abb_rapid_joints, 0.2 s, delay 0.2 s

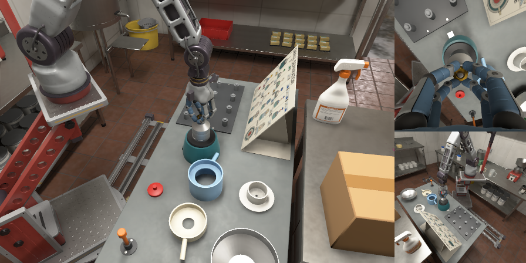R joints 45 37 116 -1 26 30, 547 -350 971, 0 -1 -100, 26 -96 1, 3, tips 20 -7 147, 18 12 146, -18 9 147, -18 -7 146. Torso joints 544. Base. Camera 152 -955 1625, 37 60 -71, 83 -55 -3
MoveAbsJ [44.9,36.9,116.2,-0.8,26.5,30.4], vmax, fine, tool0;
g_MoveTo 3.3;
Set_thumb [19.7,-7.0,146.9];
Set_index [18.4,12.4,146.2];
Set_middle [-18.4,9.2,146.9];
Set_ring [-18.4,-7.1,146.5];
Set_torso [543.6];
Set_base [0.0,0.0,0.0];

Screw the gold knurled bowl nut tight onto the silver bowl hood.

MoveAbsJ [44.9,37.0,116.1,-0.7,26.4,34.3], vmax, fine, tool0;
g_MoveTo 74.0;
Set_thumb [18.7,-55.6,150.9];
Set_index [18.4,53.9,150.7];
Set_middle [-18.4,55.1,150.9];
Set_ring [-18.4,-57.7,150.0];
Set_base [-0.1,-0.1,0.0];
